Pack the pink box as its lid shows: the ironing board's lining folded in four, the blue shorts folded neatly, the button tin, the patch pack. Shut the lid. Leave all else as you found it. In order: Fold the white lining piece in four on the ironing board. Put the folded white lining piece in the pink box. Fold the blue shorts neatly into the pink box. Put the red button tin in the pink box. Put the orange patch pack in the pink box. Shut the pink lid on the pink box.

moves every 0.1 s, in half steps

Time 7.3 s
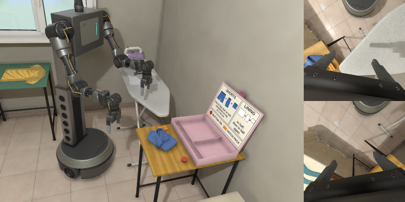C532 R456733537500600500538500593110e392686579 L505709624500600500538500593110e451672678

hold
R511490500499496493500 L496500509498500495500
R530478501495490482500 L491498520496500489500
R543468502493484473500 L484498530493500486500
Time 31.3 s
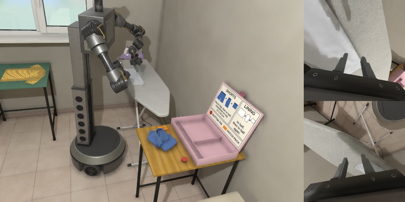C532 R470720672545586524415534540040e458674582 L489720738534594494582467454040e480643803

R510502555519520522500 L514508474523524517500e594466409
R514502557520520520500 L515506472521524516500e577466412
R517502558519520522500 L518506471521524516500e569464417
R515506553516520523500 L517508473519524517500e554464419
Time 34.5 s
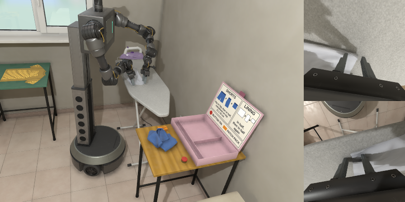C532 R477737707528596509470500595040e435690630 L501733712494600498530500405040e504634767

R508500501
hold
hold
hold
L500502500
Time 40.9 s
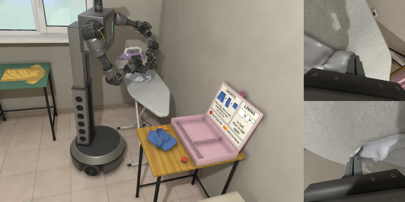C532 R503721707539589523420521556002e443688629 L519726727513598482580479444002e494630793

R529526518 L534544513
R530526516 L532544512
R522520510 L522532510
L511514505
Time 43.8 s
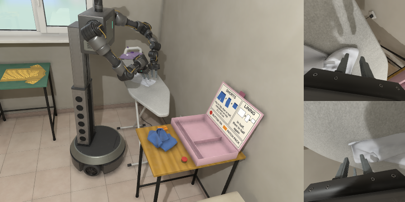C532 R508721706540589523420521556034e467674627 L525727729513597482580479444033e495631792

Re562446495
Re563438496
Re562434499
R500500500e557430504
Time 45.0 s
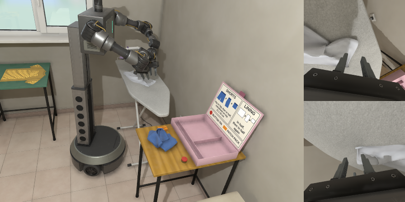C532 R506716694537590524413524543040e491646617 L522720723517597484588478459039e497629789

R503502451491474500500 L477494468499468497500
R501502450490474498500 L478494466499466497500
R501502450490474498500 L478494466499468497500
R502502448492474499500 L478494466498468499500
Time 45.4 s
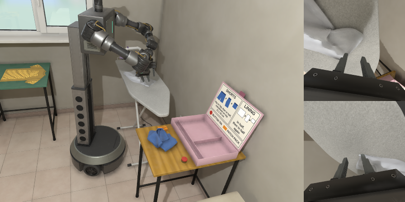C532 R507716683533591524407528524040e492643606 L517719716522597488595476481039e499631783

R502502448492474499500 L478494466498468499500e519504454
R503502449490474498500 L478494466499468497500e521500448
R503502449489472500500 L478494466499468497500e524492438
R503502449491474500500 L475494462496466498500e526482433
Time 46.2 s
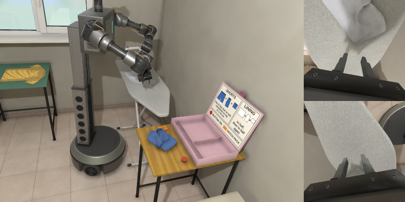C532 R509717661524595521405528485040e491637586 L506717697524597491594480529042e507630758

R512502449490482502500 L471504434487470509500e504508447
R512502450490482502500 L469502433487470509500
R511502448489480504500 L468502430484470510500
R511502448489480504504e500474476 L469502433485472509500
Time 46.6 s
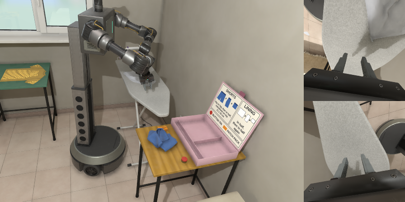C532 R511718650519597518408524470043e490633580 L500718682519597486586491550042e507633747

R512502449490482502500 L471502434485470509500
R512500455492484503500 L474502442487474509500
R506500472495490502500 L484500467493486506500
L494500489497496501500
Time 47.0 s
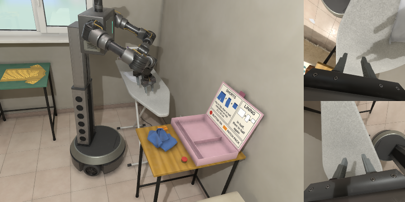C532 R513718641516598514411520458044e489629575 L495718671516597481576500565042e505637739

hold
hold
hold
hold
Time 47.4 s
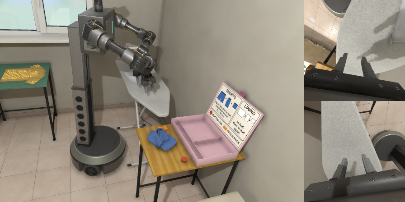C532 R513718641516598514411520458044e489629576 L495718671517597480576500565042e505637740

B500500503
B500500509
B500500518
B500500527
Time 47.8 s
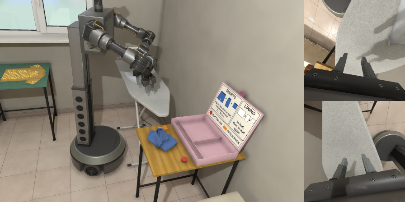C532 R514718644515598514412520456044e492629578 L495718673517597481574500567042e503637742

R500498504 L500498504 B500500536
B500500543
B500500551
R499500502 L499500502 B500500558
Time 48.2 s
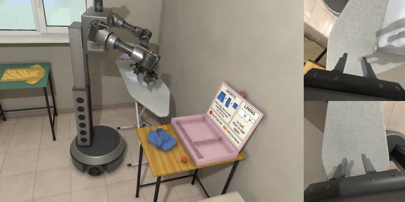C532 R518718660513598516419520445044e505629591 L495718687520597483565500576042e495637756

B500500563
B500500568
R499500502 B500500572
R499500502 B500500576
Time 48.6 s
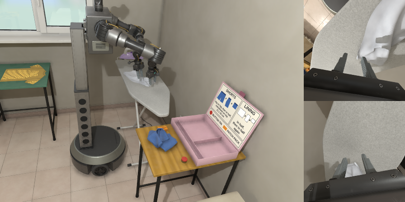C532 R520718686510598519432520430044e521629616 L492718707523597488548500588042e477637775

B500500578
B500500581
B500500581
B500500583
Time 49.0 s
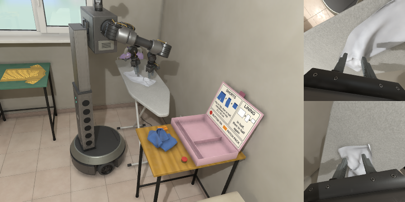C532 R515718716505598520451520415044e533629648 L483718730525597493526500597042e453637792

B500500582
B500500579
B500500576
B500500573
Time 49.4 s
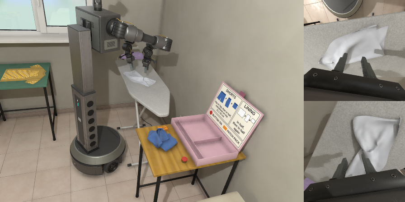C532 R504718744500598521473520406044e537629682 L469718750526597500502500600042e424637803

B500500567
B500500562
B500500556
B500500550
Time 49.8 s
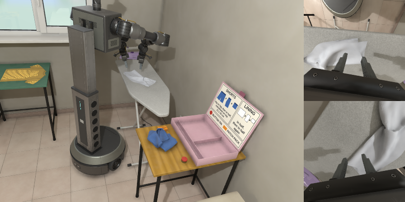C532 R490718763496598521491520402044e534629709 L455718762525597504483500598042e401637806

B500500543
B500500535
B500500526
R503500497 B500500517
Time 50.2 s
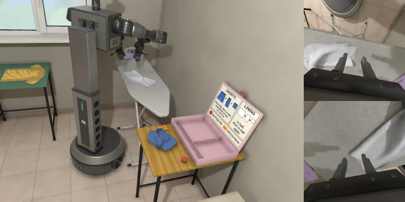C532 R480718773494598520502520402044e530629724 L445718768525597507472500596042e387637806

L503500497 B500500508
hold
hold
hold
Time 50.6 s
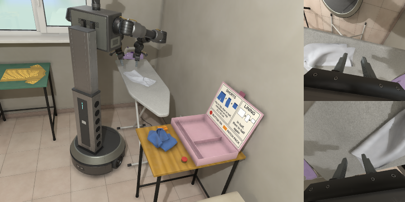C532 R479718774494598520503520402044e530629726 L445718769525597508470500596042e385637805

hold
R497502501 L500502500500500500509
R494512504494492504500 L508512497498500505500
R490522508488484508497 L515524491496500514517
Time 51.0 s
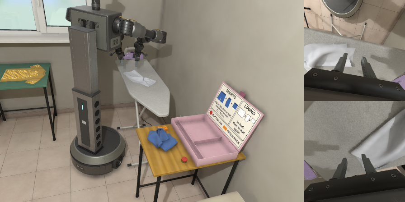C532 R479719774492598518505519402044e529629726 L445719768523597507471500596048e387637805

R489528510484480510500 L519532491495500515500
R489530510484480510500 L519532491495500515508e543500473
R487530509484480510500 L519532493495500515500e546496472
R486528511484480510500 L519530491495500515507
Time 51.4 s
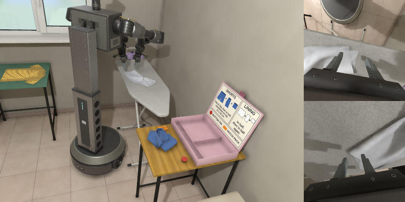C532 R476726777483598505518508402041e524632731 L449726767511599503471500596067e396638799

R487528509485482509500 L518530490495500515500
R488528508485482509500 L517530492496500514500
R493532506491488505500 L511532496498500510500
R498532504 L505532498
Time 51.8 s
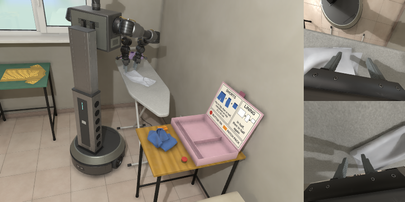C532 R474732778477597493530500405041e516634737 L453733765502600500471500596074e403640792

R500534500500500500500 L500530500
R498530499 L498528499
R498518499 L500516500
L500506500
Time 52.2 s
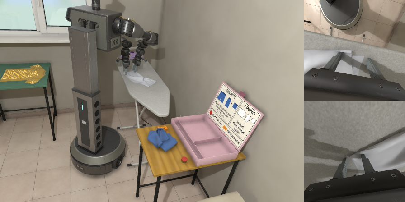C532 R474737778477597493530500405041e513638737 L453738765501600500471500596074e403643790

hold
hold
hold
L500502504500498500492
L500502511500498500483
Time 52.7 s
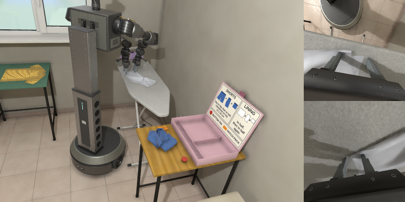C532 R474737778477597493530500405041e513638737 L453738765502600500470501595069e403643790

L498502514
L498502514503500499490
L498502514
L499502517502500501490
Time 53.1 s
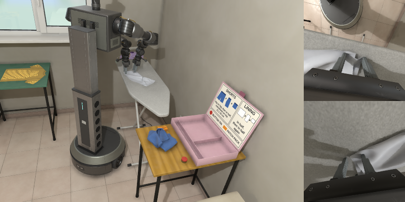C532 R474737778477597493530500405041e513638737 L452738767502600500470501595048e402643791

L499502517502500501490
L500502515
hold
L499502508
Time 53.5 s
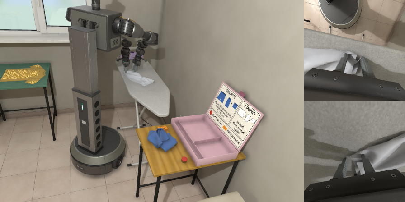C532 R474737778477597493530500405041e513638737 L452738769502600500470500596038e401643791

hold
hold
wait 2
L498492505500500500508
L496484509501500498522
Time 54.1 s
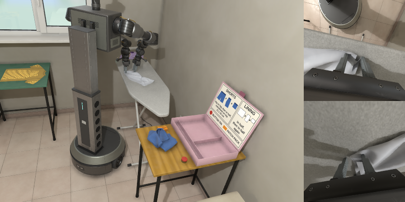C532 R474737778477597493530500405041e513638737 L452738770502600500470500595043e401642792

L495484511505500489500
L492492512506500481516
L489494515506500476500
L489494515507500475514e442502535
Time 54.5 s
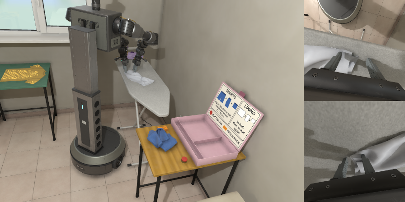C532 R474737778477597493530500405041e513638737 L451735773513599504470500596074e393642798

L489494515508500473500e441504533
L492494512509500476500
L492496507505500485500
hold
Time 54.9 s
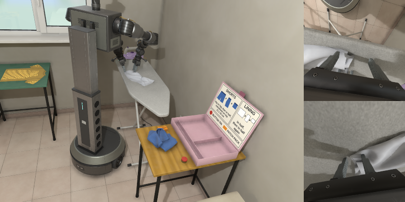C532 R474737778477597493530500405041e513638737 L449734775529595509470500595088e382643804

hold
hold
hold
hold
hold
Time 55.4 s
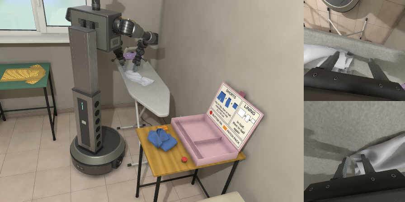C532 R474737778477597493530500405041e513638737 L449734775529595509470500595088e382643804

hold
L502508501
L504516500
L504520500
L504516500
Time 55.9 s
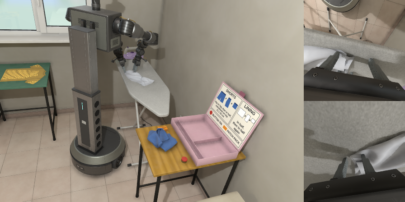C532 R474737778477597493530500405041e513638737 L449737775529595509470500595088e382645803

L499510506
L497504512
L494504517
L493504521
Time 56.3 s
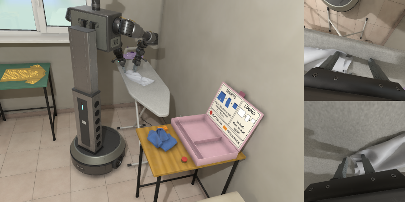C532 R474737778477597493530500405040e513638737 L449737777530595508470501596088e381645803

L492504523
L492504523
L493504521
L493504521
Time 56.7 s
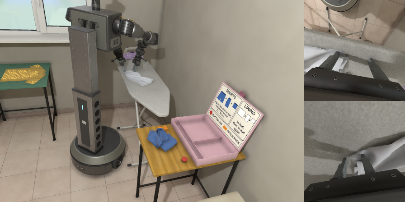C532 R474737778477597493530500405041e513638737 L448737780530595508470501596088e379645805

L495504515
hold
hold
L498494504502500501496
